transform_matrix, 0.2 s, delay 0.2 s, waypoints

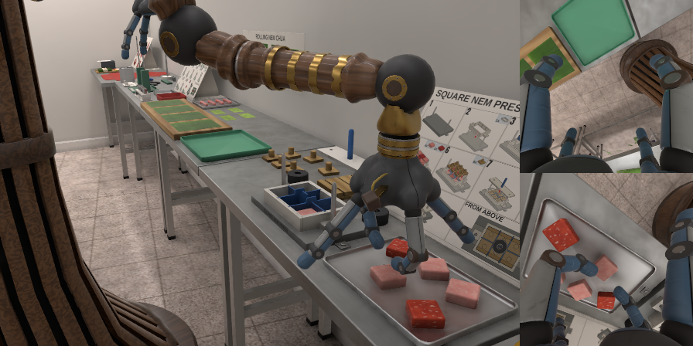R 322 -693 47, 1 2 -100, 45 89 2, 46, tips 0 -33 162, 142 0 161, 0 33 163, -146 0 157. L 425 250 325, 0 0 -100, 0 -100 0, 195, tips 0 110 179, 110 0 179, 0 -110 179, -110 0 179. Base. Camera -236 -1057 424, 59 73 -34, 77 -63 -2
right matrix: -0.894 0.448 0.009 0.322 0.448 0.894 0.019 -0.693 0.001 0.020 -1.000 0.047; gripper: 0.046; thumb: 0.000 -0.033 0.162; index: 0.142 0.000 0.161; middle: 0.000 0.033 0.163; ring: -0.146 0.000 0.157
left matrix: 1.000 0.000 -0.001 0.425 0.000 -1.000 0.000 0.250 -0.001 0.000 -1.000 0.325; gripper: 0.195; thumb: 0.000 0.110 0.179; index: 0.110 0.000 0.179; middle: 0.000 -0.110 0.179; ring: -0.110 0.000 0.179
base: 0.000 0.000 0.000

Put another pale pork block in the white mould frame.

right matrix: -0.893 0.449 0.003 0.319 0.449 0.893 -0.002 -0.699 -0.004 0.000 -1.000 0.033; index: 0.147 0.000 0.156
left matrix: 1.000 0.001 0.000 0.425 0.001 -1.000 0.000 0.250 0.000 0.000 -1.000 0.326
base: -0.001 -0.001 0.000
